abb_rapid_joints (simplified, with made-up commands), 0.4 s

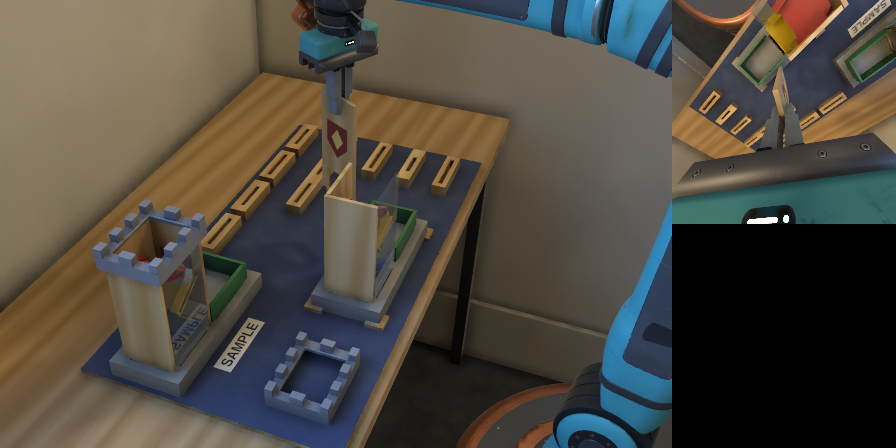R joints 8 -9 101 0 89 19, 554 -69 281, -1 0 -100, 46 89 0, 5. Camera 120 890 842, 33 -73 -60, -91 -42 0
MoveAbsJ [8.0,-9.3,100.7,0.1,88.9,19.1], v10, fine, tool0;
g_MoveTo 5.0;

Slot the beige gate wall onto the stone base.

MoveAbsJ [6.9,-15.4,106.5,0.0,89.8,0.3], v200, fine, tool0;
g_MoveTo 0.1;
